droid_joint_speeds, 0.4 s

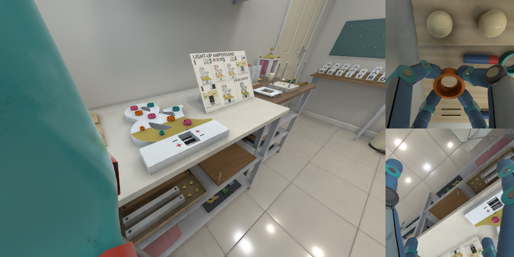R joints 99 16 -53 88 98 -109 5, 350 48 383, 0 0 -100, 0 100 0, 126, tips 0 -73 123, 72 0 123, 0 72 123, -72 0 123. L joints -54 28 65 91 -119 91 -24, -143 692 63, 0 1 -100, 73 68 0, 31, tips 0 21 123, 22 0 122, 0 -23 123, -22 0 122. Torso joints 527. Base. Head 52 34. Camera 130 69 319, 51 65 -57, 78 -62 0

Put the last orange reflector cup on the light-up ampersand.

[0.00, 0.00, 0.00, 0.00, 0.00, 0.00, 0.00, 0.00, 0.000, 0.000, 0.000, 0.000, 0.000, 0.000, 0.000, 0.000, 0.000, 0.000, 0.000, 0.000, 0.06, 0.09, -0.07, 0.64, 0.05, 0.31, 0.68, 0.88, 0.000, 0.000, 0.000, 0.000, 0.000, 0.000, 0.000, 0.000, 0.000, 0.000, 0.000, 0.000, 0.000, 0.000, 0.000, 0.000, 0.00, 0.00]
